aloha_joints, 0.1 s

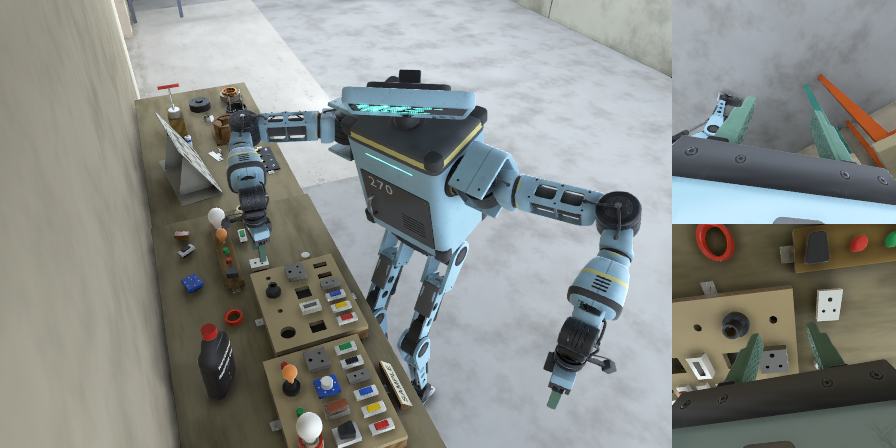R joints 108 50 -102 110 -94 80 -101, 449 -245 153, 1 -1 -100, -33 -94 0, 55. L joints 66 106 -80 100 96 -60 96, 249 646 107, 0 1 -100, 97 24 0, 68. Torso joints 479. Base. Camera 1151 802 1258, -55 -55 -63, -70 72 -2
[1.149, 1.857, -1.391, 1.738, 1.681, -1.043, 1.682, 0.62, 1.879, 0.879, -1.777, 1.920, -1.636, 1.389, -1.756, 0.50, 0.479, 0.000, 0.000, 0.000]

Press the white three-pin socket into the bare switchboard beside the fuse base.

[1.149, 1.857, -1.391, 1.738, 1.679, -1.043, 1.683, 0.62, 1.833, 1.004, -1.819, 1.985, -1.697, 1.335, -1.726, 0.50, 0.479, 0.000, 0.000, 0.000]
